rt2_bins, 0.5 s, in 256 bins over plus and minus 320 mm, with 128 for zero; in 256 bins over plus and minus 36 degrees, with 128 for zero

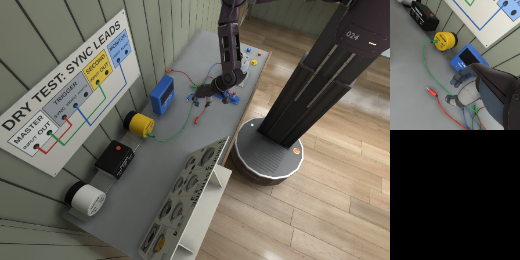R 430 -378 901, 3 1 -100, 42 -91 0, 24, tips 13 21 104, 19 57 105, 6 58 105, -8 34 55, -18 33 50. Base. Camera 912 -114 1644, -42 -25 -87, -58 81 5

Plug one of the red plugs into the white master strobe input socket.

0 129 128 128 128 128 128 178 128 128 128 128 128 128 128 128 128 128 128 128 128 128 128 122 126 131
